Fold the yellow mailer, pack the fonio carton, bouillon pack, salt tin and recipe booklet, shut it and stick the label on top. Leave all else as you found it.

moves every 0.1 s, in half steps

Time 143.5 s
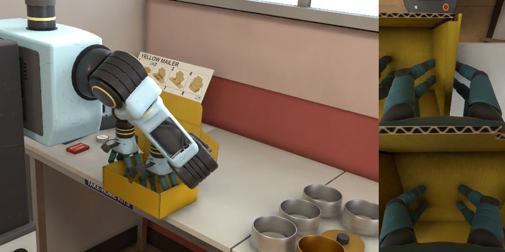C520 R487681586500600500425500567058t518463631i519537631m481537631r481463631e509620514 L458677611501600499425501566019t519518629i519483630m481482629r481517630e383616623

Rm500501501r500498501 L496492505t500488495i500520491m500520491r500479490
L497488503t500489495i500520491m500520491r500480490
L500486500t500490495i500518491m500519491r500480490
L503484499t500486495i500518491m500519491r500477488
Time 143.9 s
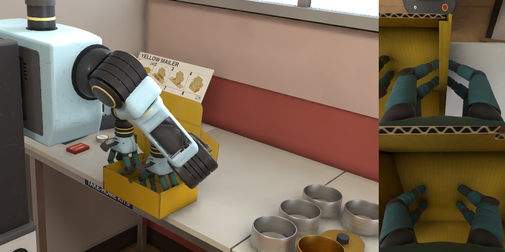C520 R487681587500600500425500567058t518463631i519537631m481537631r481462631e509620514 L457677612500600499425501566004t519512627i519491627m481491627r481512628e382616623

Rt500501500 Li500517492r500477488
Lt500486495i500518491m500519491r500476487
Lt500486493i500520489m500521489r500475485
Rr500499500 L503492497t500485493i500521488m500522488r500475485
Ri500499501
hold
R499512497m500503501r500500501
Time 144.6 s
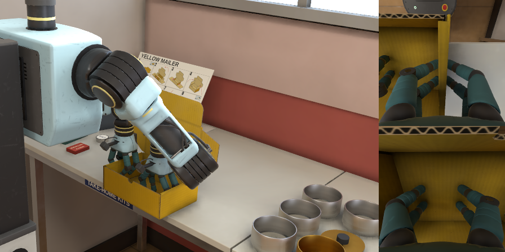C520 R487681587499600501425499567058t519462631i519536631m481536631r481462631e509620513 L457676612500600499425500566003t519511628i519492628m481491628r481511628e382616623

R492492504
R485462507t500502500
R480426510t500501500r500501500
R480392508t500499500i500501500m500501500r500501499
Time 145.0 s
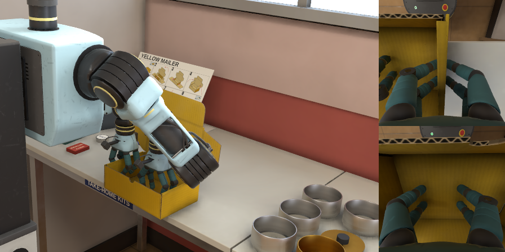C520 R485676588499600500426500567055t519464631i519536632m481538632r481462632e509620515 L458675612500600499425501566003t519511628i519491628m481491628r481511628e382616623

R484374503t500499500m500499499
R504382482i500501499e532470507 Lr500474484
R535404453e556458473
R565436423e570454433
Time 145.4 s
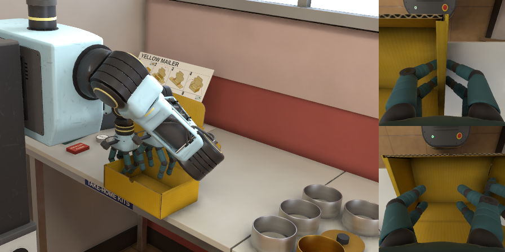C520 R484659587500600500426500567057t519463631i519536631m481537631r481463631e513616516 L458675612500600499425501566003t519511628i519491628m481491628r481511628e382616623

R586464401i500501500
R595480391
R599490386
R599492386
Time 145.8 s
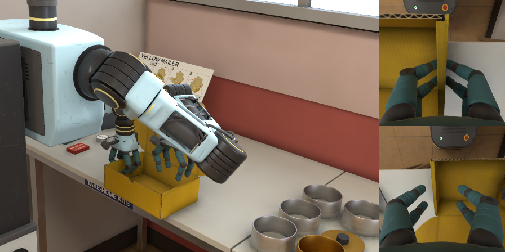C520 R499653571500600501426499567058t519463631i519537631m481537631r481463631e523609499 L458675612500600499425500566003t519511628i519491628m481491628r481511628e382616623

R599492386
R599492386
R599492386
R582492406
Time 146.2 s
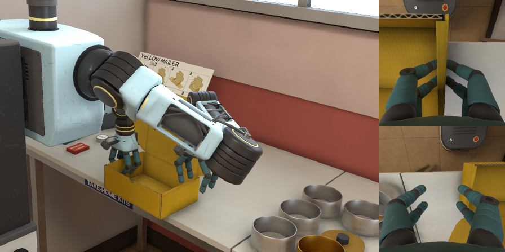C520 R515652553499600500426499567058t519463631i519537631m481537631r481463631e527597477 L458675612500600499425500566003t519511628i519491628m481491628r481511628e382616623

R551494439
R523496472
hold
hold
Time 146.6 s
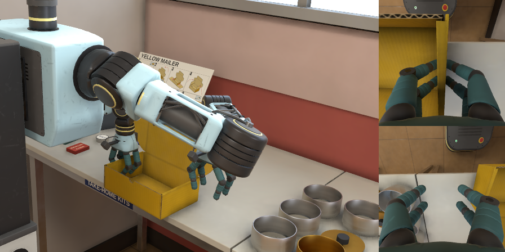C520 R522651545500600500425500567058t519463631i519537631m481537631r481463631e527590469 L458675612500600500425500566003t519511628i519491628m481491628r481511628e382616623

hold
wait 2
R496500499
R495500496 Li500520489r500474483
hold
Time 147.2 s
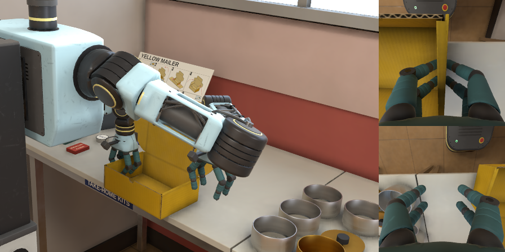C520 R522651545500600500426500567058t519463631i519537631m481537631r481463631e527590469 L458675612500600500425500566003t519511628i519491628m481491628r481511628e382616623

hold
hold
hold
B502500500
B511502500
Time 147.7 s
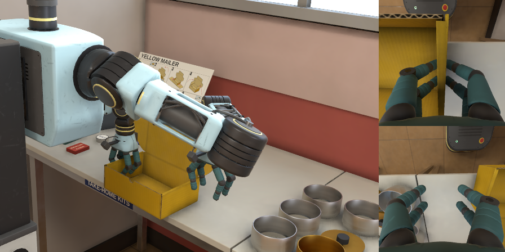C520 R522652545500600500426500567058t519463631i519537631m481537631r481463631e527590469 L458675612500600499425500566003t519511628i519491628m481491628r481511628e382616623

B524504499
L501502504500500500500 B536507499
R503502510 B545508499
B551510499
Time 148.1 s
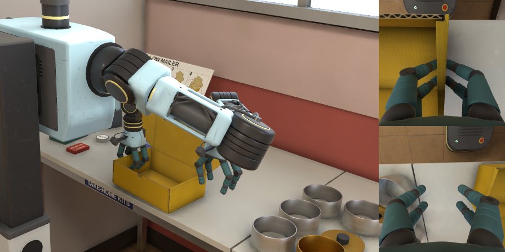C520 R529651556500600500426500567058t519463631i519537631m481537631r481463631e534590480 L465675623500600500425500567003t519511628i519491628m481491628r481510628e389616635

B553510499
B550509499
B543507499
B534506499
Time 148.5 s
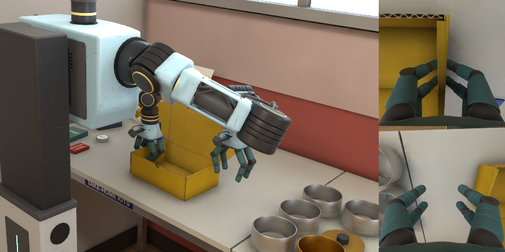C520 R540652574500600499426500567058t519463631i519537631m481537631r481463631e544590498 L476676642500600499426500567003t519511628i519491628m481491628r481510628e400616653

B522504500
hold
hold
hold
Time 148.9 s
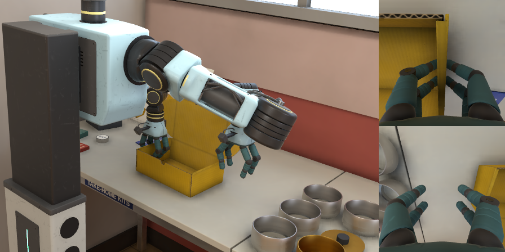C520 R543652579500600500426500567058t519463631i519537631m481537631r481463631e547590502 L479675647500600500426500567003t519511628i519491628m481491628r481511628e403616658

hold
hold
hold
hold
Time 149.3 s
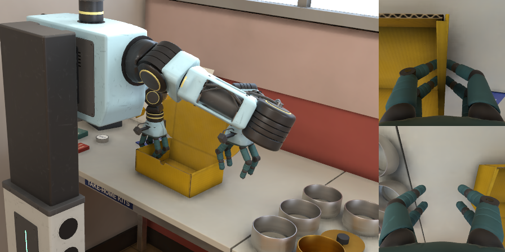C520 R543652579500600500426500567058t519463631i519537631m481537631r481463631e547590502 L479675646500600499426500567003t519511628i519491628m481491628r481510628e403616658

hold
hold
hold
Lt500486493m500522487r500473482
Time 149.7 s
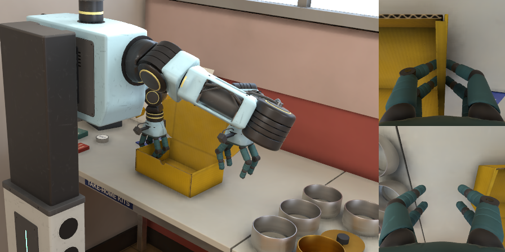C520 R542651578500600500426500567058t519463631i519537631m481537631r481463631e547590502 L479675646500600500426500567003t519510628i519491628m481491628r481510628e403616658

hold
hold
Lt500490496i500515493m500516492r500480489
Lt500497499i500504498m500505498r500494497
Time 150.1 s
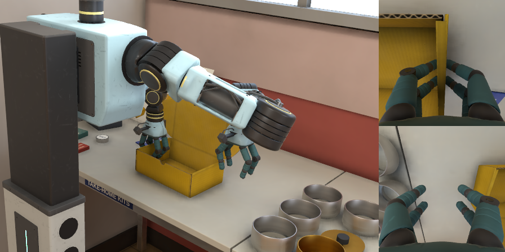C520 R543651578500600500426500567058t519463631i519537631m481537631r481463631e547590502 L479675646500600500426500567004t519511628i519491628m481491628r481511628e403616658

Lt500501500i500499500m500499500r500501500
Lt500503500i500497500m500497500r500503500
Lt500505500i500494500m500494500r500505500
Lt500511501i500488501m500488501r500510501
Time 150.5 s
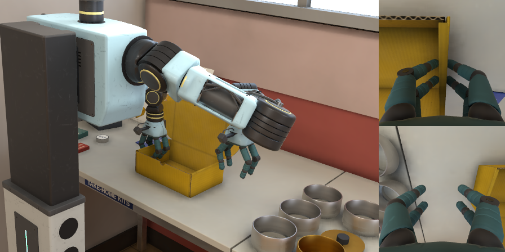C520 R543652578500600500426500567058t519463631i519537631m481537631r481463631e547590502 L479675646500600500426500567013t519515629i519486629m481486629r481515629e403616658

Lt500510502i500489502m500489502r500510502
hold
L498494499
L496472501t500501501r500502501
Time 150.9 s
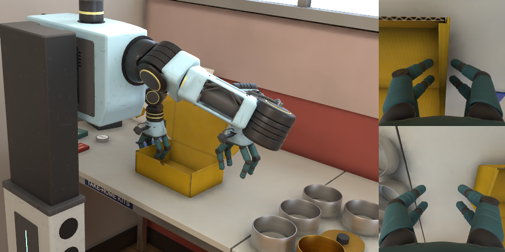C520 R543652578500600500426500567058t519463631i519537631m481537631r481463631e547590502 L479675646500600500426500567031t519524631i519477631m481477631r481523631e403616658

L495448502
L492430504m500499500
L489426507
L483436513
